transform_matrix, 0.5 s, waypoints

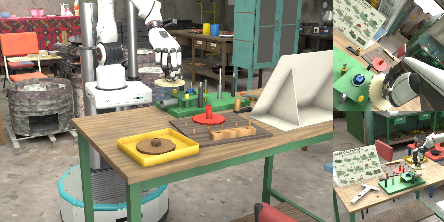R 555 132 131, 0 -2 -100, 99 14 0, 14, tips 22 47 176, 35 81 178, 9 82 177, -14 61 80, -31 59 72. Base. Camera 1936 -417 440, -89 34 -29, 36 93 -1
matrix: -0.136 0.991 -0.001 0.555 0.991 0.136 -0.016 0.132 -0.016 -0.004 -1.000 0.131; gripper: 0.014; thumb: 0.022 0.047 0.176; index: 0.035 0.081 0.178; middle: 0.009 0.082 0.177; ring: -0.014 0.061 0.080; little: -0.031 0.059 0.072
base: 0.000 0.000 0.000

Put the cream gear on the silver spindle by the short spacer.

matrix: -0.138 0.990 -0.005 0.533 0.990 0.138 -0.006 0.290 -0.005 -0.006 -1.000 0.149; gripper: 0.000; thumb: 0.024 0.070 0.168; index: 0.032 0.069 0.173; middle: 0.008 0.072 0.173; ring: -0.015 0.061 0.080; little: -0.030 0.059 0.072
